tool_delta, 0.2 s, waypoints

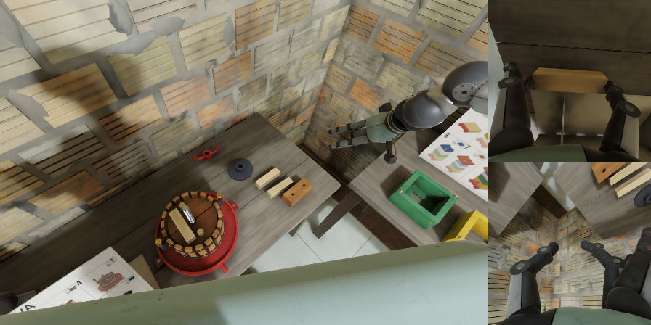R 364 539 439, -2 91 42, -100 0 -7, 34, tips 0 -27 145, 23 103 129, 0 25 146, -23 98 133. L -656 812 0, -3 100 3, 79 0 61, 109, tips 0 65 146, 23 -84 143, 0 -62 147, -23 -81 144. Base. Camera 869, 0 84 54, 100 0 0

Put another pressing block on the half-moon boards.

R500500501500500500501t500500500i500500500m500500500r500505495 L517512461499500500486t500470502i500496497m500547497r500502501 B500500500
